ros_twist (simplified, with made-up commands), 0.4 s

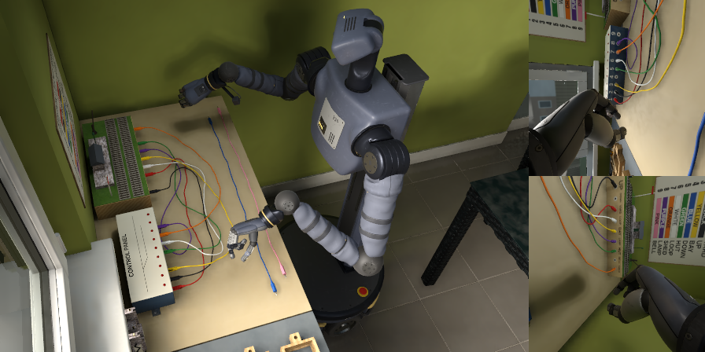R 448 -474 131, 27 -64 -72, 90 43 -4, 9, tips 15 30 125, 15 64 125, 6 44 74, -10 40 66, -21 39 59. L 495 200 90, 43 54 -73, -83 55 -9, 8, tips 15 -30 124, 16 -63 125, 6 -44 74, -10 -40 66, -22 -39 60. Base. Camera 798 962 1413, -29 -59 -76, -92 38 5

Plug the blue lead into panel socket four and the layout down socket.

right_twist: {linear: {x: -0.106, y: 0.007, z: -0.084}, angular: {x: 0.27, y: -0.04, z: -0.61}}
right_gripper: {position: 0.009}
right_thumb: {thumb_x: 0.000, thumb_y: 0.000, thumb_z: 0.000}
right_index: {index_x: 0.000, index_y: 0.000, index_z: 0.000}
right_middle: {middle_x: 0.000, middle_y: 0.000, middle_z: 0.000}
right_ring: {ring_x: 0.000, ring_y: 0.000, ring_z: 0.000}
right_little: {little_x: 0.000, little_y: 0.000, little_z: 0.000}
left_twist: {linear: {x: -0.096, y: 0.110, z: -0.034}, angular: {x: -0.19, y: 0.13, z: 0.59}}
left_gripper: {position: 0.008}
left_thumb: {thumb_x: 0.000, thumb_y: 0.000, thumb_z: 0.000}
left_index: {index_x: 0.000, index_y: 0.000, index_z: 0.000}
left_middle: {middle_x: 0.000, middle_y: 0.000, middle_z: 0.000}
left_ring: {ring_x: 0.000, ring_y: 0.000, ring_z: 0.000}
left_little: {little_x: 0.000, little_y: 0.000, little_z: 0.000}
cmd_vel: {linear: {x: 0.000, y: 0.000}, angular: {z: 0.000}}
